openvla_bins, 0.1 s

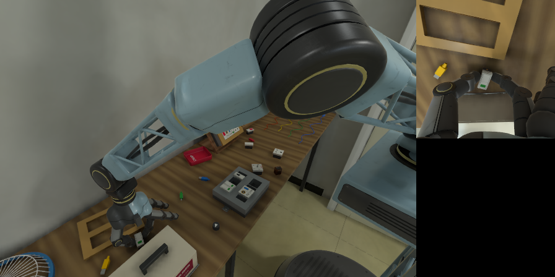R -223 312 638, 2 85 52, 73 -37 58, 21, tips 0 -23 176, 30 125 156, 0 21 178, -30 124 157. Camera 1431, -2 -85 -53

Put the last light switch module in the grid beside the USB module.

128 128 128 128 128 128 7 128 131 127 128 126 130 128 123 126 128 125 131
